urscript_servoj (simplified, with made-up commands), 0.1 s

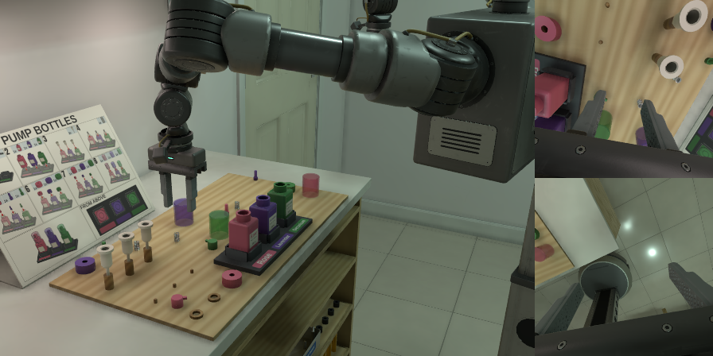R joints 130 40 -122 111 -75 26 156, 488 -312 298, 0 0 -100, 0 -100 0, 110. L joints 108 48 -125 95 -68 11 60, 528 412 132, 0 0 -100, 97 25 -1, 46. Torso joints 803. Base. Camera -285 1118 595, 59 -72 -36, -77 -63 0
right: servoj([2.2732, 0.6899, -2.1294, 1.9340, -1.3111, 0.4625, 2.7258])
right: rq_move(0)
left: servoj([1.8922, 0.8327, -2.1881, 1.6569, -1.1792, 0.1880, 1.0480])
left: rq_move(148)
set_torso([0.803])
set_base([0.000, 0.000, 0.0000])

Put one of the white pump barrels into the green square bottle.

right: servoj([2.2734, 0.6909, -2.1299, 1.9342, -1.3113, 0.4626, 2.7248])
left: servoj([1.8645, 0.8238, -2.2193, 1.4451, -1.1664, 0.2472, 0.8670])
set_base([0.000, 0.000, 0.0002])
